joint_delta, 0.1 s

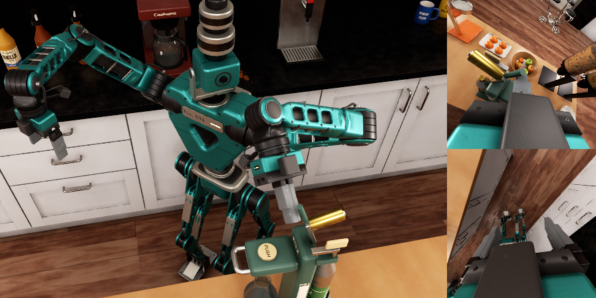R joints 143 27 -128 68 -46 101 -151, 483 -226 1274, 0 0 -100, 0 -100 0, 94. L joints -7 128 46 96 -99 102 -96, 415 446 1404, 50 64 -58, 85 -48 22, 0. Torso joints 228. Camera 893 601 2093, -58 -38 -72, -55 83 1

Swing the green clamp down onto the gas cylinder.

R501499501498501502499500 L560502446482501516507500 T499
